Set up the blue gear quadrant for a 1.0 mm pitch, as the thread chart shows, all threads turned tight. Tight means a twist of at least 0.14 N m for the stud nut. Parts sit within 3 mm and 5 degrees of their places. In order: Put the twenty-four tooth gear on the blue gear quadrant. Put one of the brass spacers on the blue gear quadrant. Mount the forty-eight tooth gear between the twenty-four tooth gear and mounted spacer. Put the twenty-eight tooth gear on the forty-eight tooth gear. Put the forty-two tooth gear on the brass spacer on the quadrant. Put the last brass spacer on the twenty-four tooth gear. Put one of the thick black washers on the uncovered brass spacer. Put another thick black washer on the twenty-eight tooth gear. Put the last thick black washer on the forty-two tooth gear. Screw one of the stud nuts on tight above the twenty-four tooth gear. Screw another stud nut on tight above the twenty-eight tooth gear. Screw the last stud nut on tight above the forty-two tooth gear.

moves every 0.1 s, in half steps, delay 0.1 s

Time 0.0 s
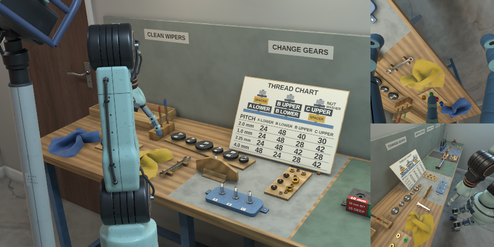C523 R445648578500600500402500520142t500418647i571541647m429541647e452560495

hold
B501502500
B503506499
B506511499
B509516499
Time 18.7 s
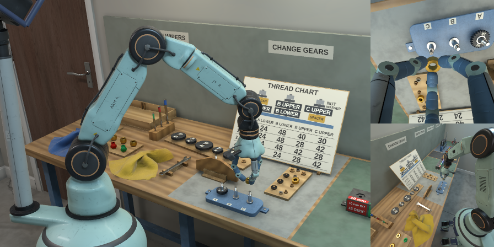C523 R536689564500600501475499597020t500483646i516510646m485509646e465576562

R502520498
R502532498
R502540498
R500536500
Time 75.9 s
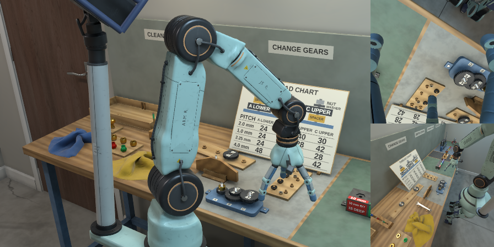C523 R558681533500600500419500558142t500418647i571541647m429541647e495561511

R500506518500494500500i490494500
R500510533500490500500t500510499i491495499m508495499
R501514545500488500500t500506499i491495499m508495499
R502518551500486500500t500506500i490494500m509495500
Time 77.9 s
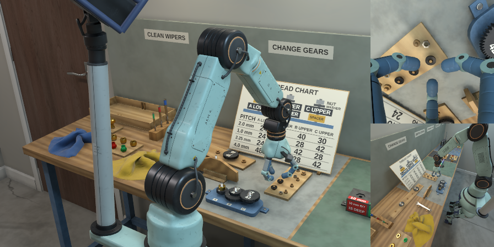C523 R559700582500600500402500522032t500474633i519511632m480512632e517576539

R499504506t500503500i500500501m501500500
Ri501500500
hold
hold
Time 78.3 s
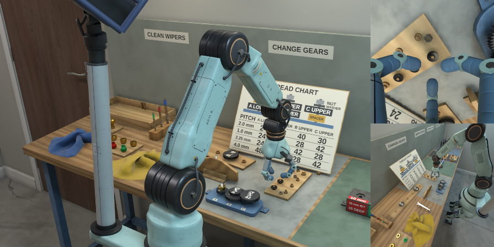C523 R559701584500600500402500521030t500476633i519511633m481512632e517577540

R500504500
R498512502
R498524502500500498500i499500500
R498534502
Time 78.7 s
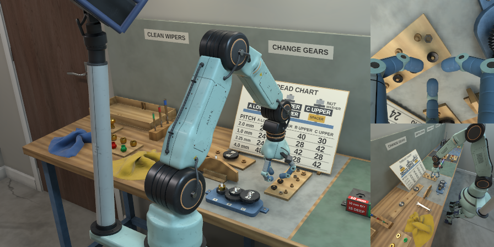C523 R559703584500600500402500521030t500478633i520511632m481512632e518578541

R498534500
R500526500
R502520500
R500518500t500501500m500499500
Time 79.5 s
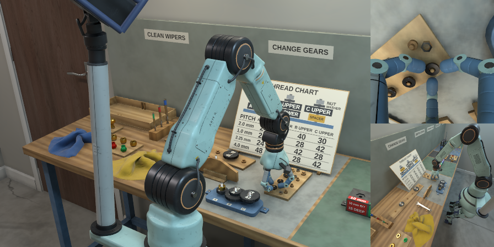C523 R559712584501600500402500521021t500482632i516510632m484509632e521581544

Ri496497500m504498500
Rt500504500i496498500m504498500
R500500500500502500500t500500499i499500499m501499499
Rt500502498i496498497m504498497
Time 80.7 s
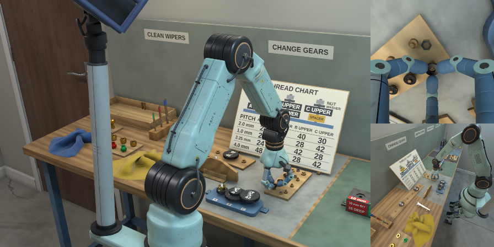C523 R559709584501600501402501522016t500484633i514508633m486508632e519580543

R498466500500504500500
R490454500500506500500
R476444497500506500500
R460444494500506500500
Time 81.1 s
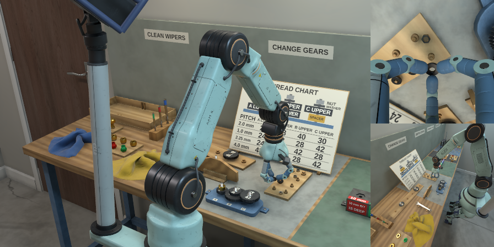C523 R557700584501600501403501525016t500484633i514508633m486508632e514574538

R446454493
R432466493
R418478490
R406488490
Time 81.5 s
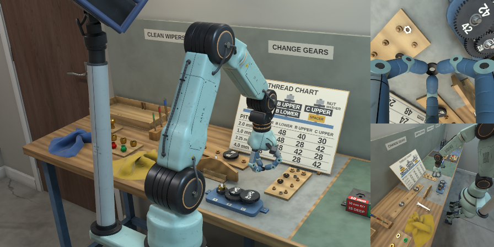C523 R544691583501600501404501527016t500484633i514508633m486508632e504568531

R396496488500498502500
R400500489500496502500
R412500491500494502500
R432500493500492502500
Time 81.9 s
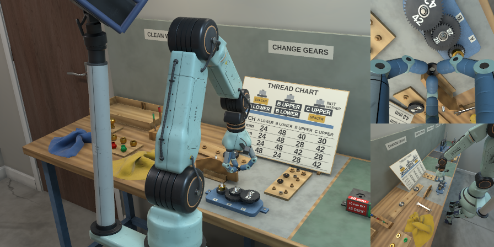C523 R522690580501600501403501525016t500484633i514508633m486508632e495564525

R458502496
R478500498500498502500
hold
hold
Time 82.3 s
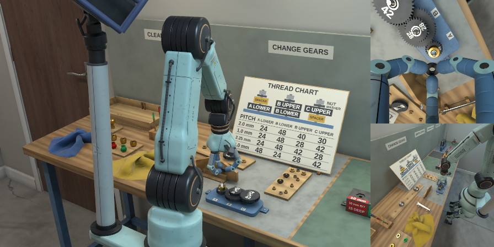C523 R514690579501600500402501522016t500484633i514508633m486508632e493563524

hold
R500510500
R498522502
R498538502
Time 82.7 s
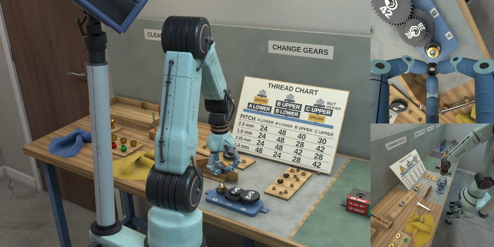C523 R514692579500600500402500522016t500484633i514508633m486508632e494564526

R500546502
R500538502
R498528500
R498520498
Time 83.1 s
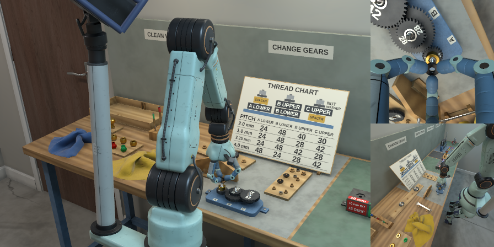C523 R514700580500600500402500522016t500484633i514508633m486508632e497567532

R500516500
R500514500
R500512500
hold
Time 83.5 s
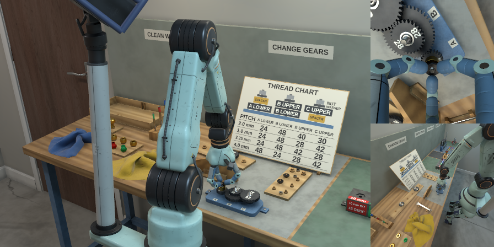C523 R513704580500600500402500522016t500484633i514508633m486508632e498568535

hold
hold
Rt500502499i497498498m503498499
Rt500501500i499500500m501500500
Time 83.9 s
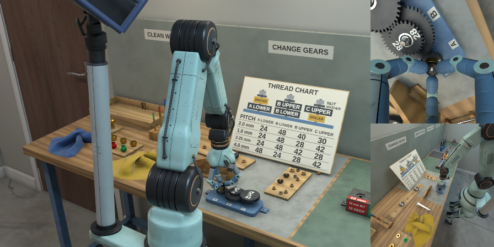C523 R513704580500600500402500522016t500484633i514508633m486508632e498568535

Rt500498500i502501500m498501500
Rt500495500i504502500m496502500
R500490500i505503500m496502500
R502476500500498500500t500495500i504503500m496502500
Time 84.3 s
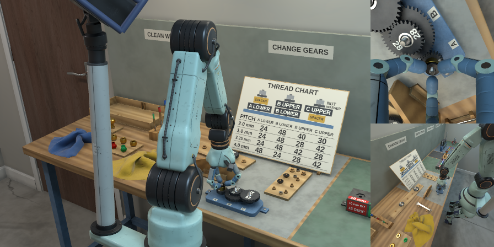C523 R513703580500600500402500522023t500480633i517509633m483509633e497568534

R504458501500494500500
R510446502500492500500m498501500
R527448507500490502500
R544454513500488502500
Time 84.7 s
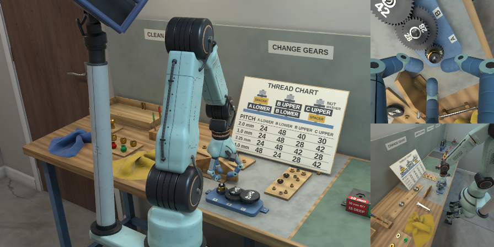C523 R516693580500600501401500516029t500477633i519511633m481511633e495565527

R566466519498486500500
R583478522498482500500
R595488527500478500500
R600496528500476498500
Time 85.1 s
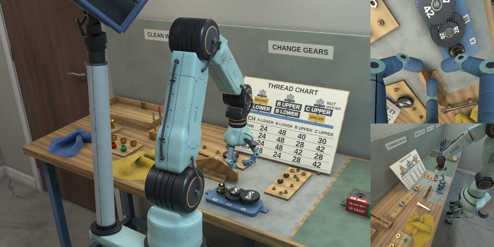C523 R534687585499600500400499502029t500477633i519511633m480511633e500567530

R600506528500476498500
R597516525500474498500
R587526523500476498500
R573536521500478498500
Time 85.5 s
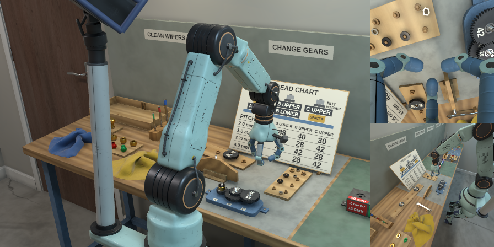C523 R555690590499600500401499484029t500477633i519511633m480511633e511573538

R558546516500480498500
R544550513500482498500
R529542508502486498500
R516528503502492500500
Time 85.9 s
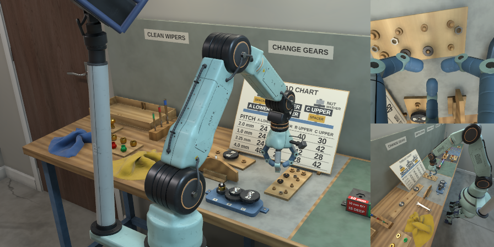C523 R565700593500600500404500471029t500477633i519511633m480511633e520581544

R506514501500496500500
hold
hold
hold
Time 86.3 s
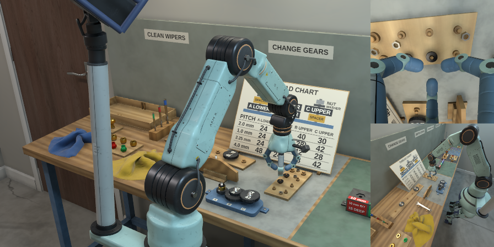C523 R566702593500600500405500469029t500477633i519511633m480511633e521582545

R498508500
R498518502
R500528502500500498500
R500532502
R500530500
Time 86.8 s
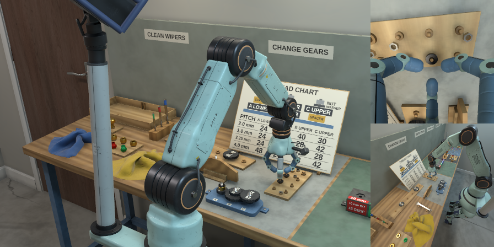C523 R566706593500600500405500469029t500477633i519511633m480511633e523584547

R500524500
R500518500
R498516500t500506500i496497500m505498500
R500510500500502500500
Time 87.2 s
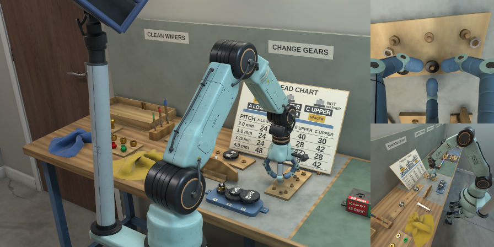C523 R566711594500600500405500469029t500477633i519511633m481511633e524587549

R500502500i495497500m505498500
Rt500504500i495497500m504497500
Rt500503500i495497500m504497500
Rt500504500i495497500m504497500
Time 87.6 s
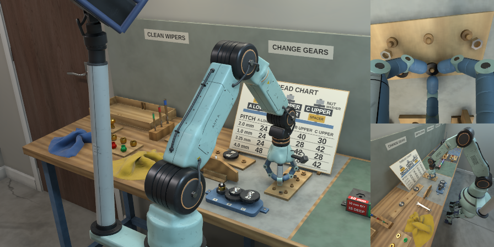C523 R565712594500600500405500470016t500484633i514508633m486508633e524587549

Rt500501499i497499498m503499498
Rt500503497i495497496m505497496
Ri495497495m505497495
Rm506497496
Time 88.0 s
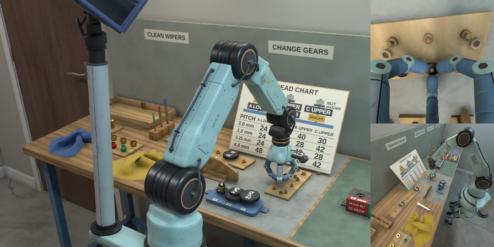C523 R565712594500600500405500470016t500484633i514507633m486508633e524587549

Ri494497496m506497496
hold
R500494500
R500488500
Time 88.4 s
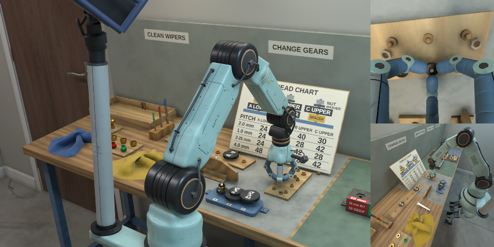C523 R565712593500600500405500470016t500484633i514507633m486508633e524587549

R500484500
R500482500
R500476500500504500500
R498470500500506500500
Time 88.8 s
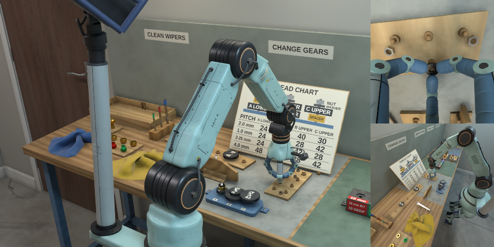C523 R565708594500600500405501470016t500484633i514507633m486508633e522584547

R493456495500510500500
R483448491500514500500
R472448484500514500500
R461454480500516502500
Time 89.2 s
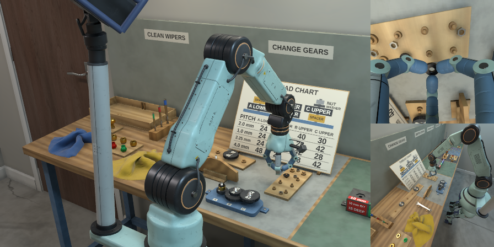C523 R563698592501600500402501479016t500484633i514507633m486508633e517578542

R450464474500518502500
R439474468500518500500
R428484461498518500500
R421492458498520502500
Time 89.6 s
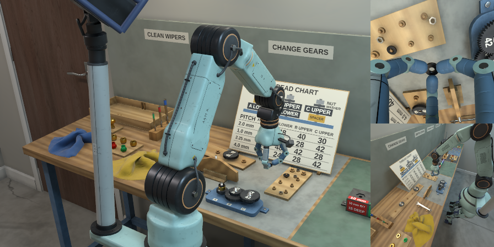C523 R551691586501600501400501492016t500484633i514507633m486508633e507570534

R417496455500520502500
R416500453500518502500
R425500459500514502500
R437500467500510502500
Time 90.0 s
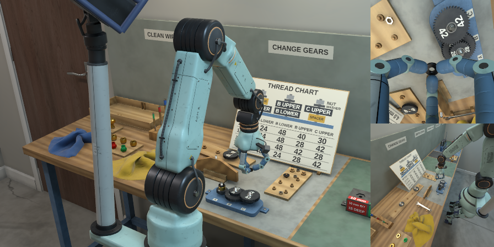C523 R533690576500600500400500506016t500484633i514507633m486508633e498564525

R460500478
R476500487
R489500494
hold
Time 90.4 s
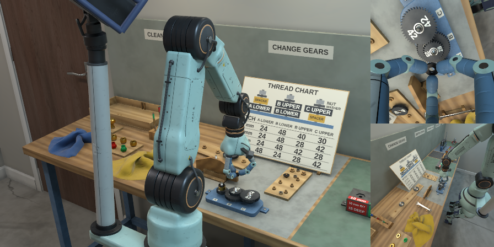C523 R524690572500600500400500509016t500484633i514507633m486508633e495563521

hold
hold
R500510500
R500522500
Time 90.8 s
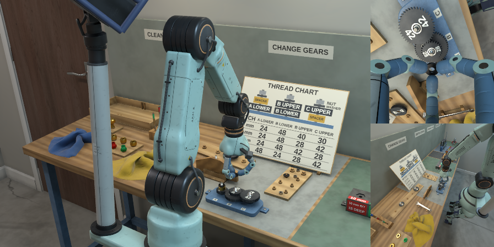C523 R524691572500600500400500509016t500484633i514507633m486508633e495563522

R500538500
R502548500
R502538500500502498500
R500526500
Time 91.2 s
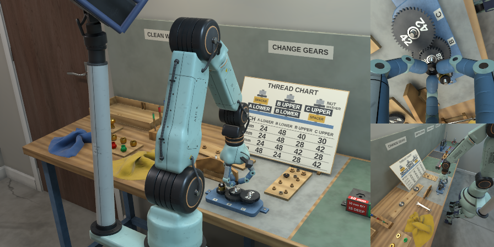C523 R525700572500600500400500510016t500484633i514507633m486508633e499566528

R498518500
R500516500
R500514500
R500512500
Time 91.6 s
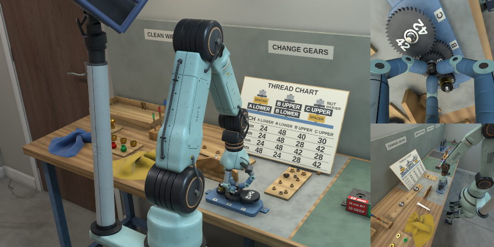C523 R524703572500600500400500510016t500484633i514507633m486508633e501567531

hold
R500502500
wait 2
Rt500503498i496498497m504498497
Rt500501499i498499499m502499499
Rt500499500i501501500m499501500
R500498500t500496500i503502500m497502500
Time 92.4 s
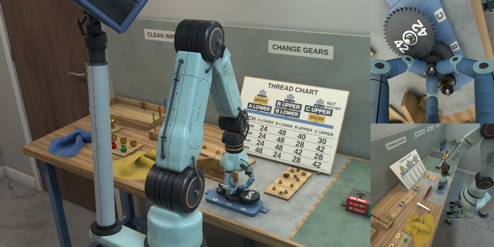C523 R524704572500600500400500510016t500483633i514507633m486508633e501568532

R500490500t500494500i505503500m495503500
R502478502i505503500m495503500
R507462505500496500500
R517452509500492500500
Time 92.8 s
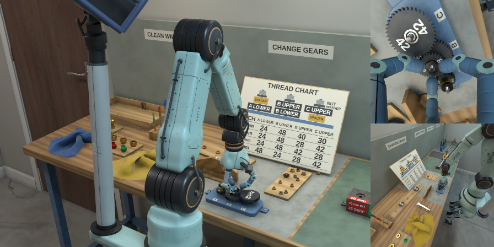C523 R525701572500600500400500509027t500478633i518510633m482511633e499566528

R538458524500488500500
R561472541500484500500
R579484552500480502500
R588494558500476500500
